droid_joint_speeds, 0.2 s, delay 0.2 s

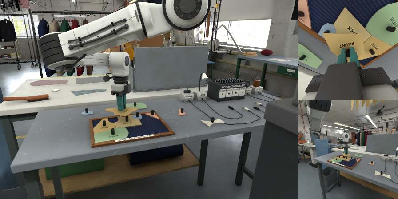R joints -69 73 105 105 -69 -80 91, 719 89 938, 0 0 -100, -75 66 0, 13. Torso joints 548. Base. Camera -170 281 1295, 88 -33 -33, -35 -94 1

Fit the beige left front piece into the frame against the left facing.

[0.50, 0.05, 0.16, 0.24, 0.07, 0.07, 0.88, 1.00, 0.000, 0.000, 0.000, 0.00]
